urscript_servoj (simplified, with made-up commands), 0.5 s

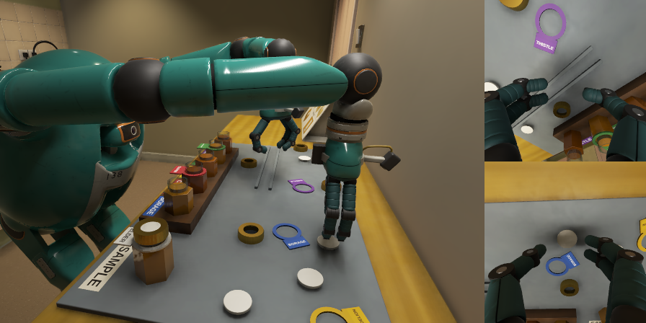R joints 122 35 -82 31 -81 94 -75, 694 -166 61, 0 0 -100, 13 -99 0, 57, tips 0 -37 146, 12 36 146, -12 36 146. L joints 128 51 -85 88 -73 89 -66, 541 82 87, -1 2 -100, -63 -78 -1, 45, tips 0 32 130, 12 -31 131, -12 -31 131. Torso joints 376. Base. Camera 664 -628 330, -26 90 -36, 96 29 2
right: servoj([2.1229, 0.6177, -1.4320, 0.5472, -1.4115, 1.6394, -1.3036])
right: rq_move(141)
right: set_thumb([0.000, -0.037, 0.146])
right: set_index([0.012, 0.036, 0.146])
right: set_middle([-0.012, 0.036, 0.146])
left: servoj([2.2383, 0.8984, -1.4901, 1.5307, -1.2780, 1.5564, -1.1501])
left: rq_move(163)
left: set_thumb([0.000, 0.032, 0.130])
left: set_index([0.012, -0.031, 0.131])
left: set_middle([-0.012, -0.031, 0.131])
set_torso([0.376])
set_base([0.000, 0.000, 0.0000])

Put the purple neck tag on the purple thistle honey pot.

right: servoj([2.1229, 0.6186, -1.4317, 0.5490, -1.4111, 1.6397, -1.3027])
right: set_index([0.012, 0.037, 0.147])
right: set_middle([-0.012, 0.037, 0.146])
left: servoj([2.1495, 0.7469, -1.4880, 1.1945, -1.3592, 1.5384, -1.6456])
left: rq_move(164)
